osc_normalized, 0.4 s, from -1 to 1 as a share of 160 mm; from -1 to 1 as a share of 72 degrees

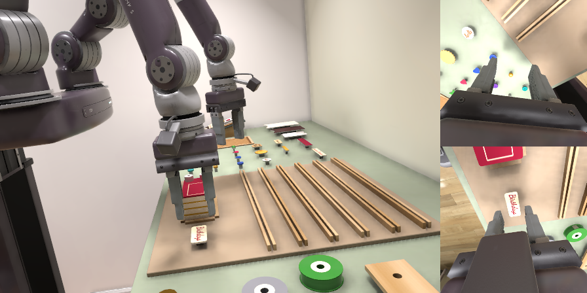R 345 -315 70, 0 0 -100, 100 -2 0, 40. L 446 29 104, 0 0 -100, -78 -62 0, 57. Base. Camera 369 -836 292, 5 97 -23, 99 -9 -12

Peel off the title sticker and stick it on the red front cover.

[0.005, -0.002, -0.075, 0.000, 0.000, 0.000, 0.15, 0.000, 0.000, 0.000, 0.000, 0.000, 0.000, -0.22, 0.000, 0.000, 0.000]
